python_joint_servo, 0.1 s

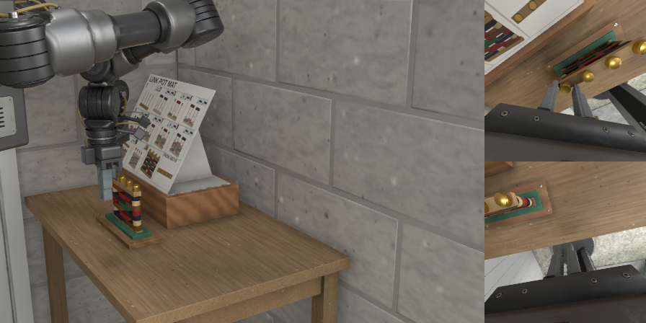R joints 99 16 -118 138 -66 -13 51, 337 -153 160, 0 0 -100, -42 -91 0, 7. L joints 98 -6 -120 81 -60 12 -71, 520 -2 145, 0 0 -100, -93 -36 0, 28. Torso joints 777. Camera -582 -1118 589, 81 53 -26, 54 -84 -1
right.servo_j([1.722, 0.279, -2.065, 2.400, -1.150, -0.224, 0.897])
right.gripper.move(0.007)
left.servo_j([1.703, -0.096, -2.103, 1.422, -1.048, 0.207, -1.239])
left.gripper.move(0.028)
torso.move(0.777)

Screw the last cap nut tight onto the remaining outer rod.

right.servo_j([1.722, 0.279, -2.065, 2.401, -1.150, -0.224, 0.897])
right.gripper.move(0.009)
left.servo_j([1.706, -0.097, -2.102, 1.424, -1.049, 0.208, -1.240])
left.gripper.move(0.033)
